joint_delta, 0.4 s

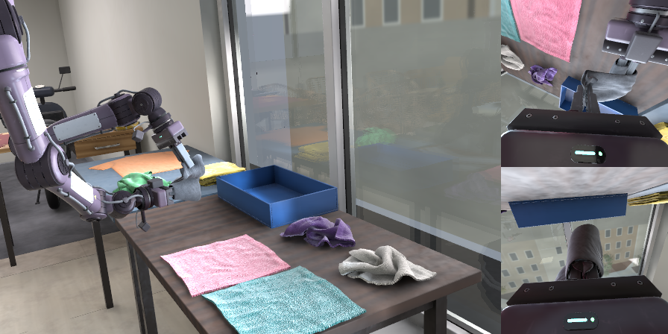R joints 8 -4 -63 51 54 16 29, 519 58 129, 98 20 0, -20 98 1, 5. L joints 7 -2 -26 100 -15 -80 56, 515 -7 212, 39 -21 -90, -18 94 -30, 5. Torso joints 907. Base. Camera 49 -1334 544, 43 87 -25, 88 -46 -8

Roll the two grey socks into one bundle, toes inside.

R500498499495504505497495 L502499493481506523504495 B500500500
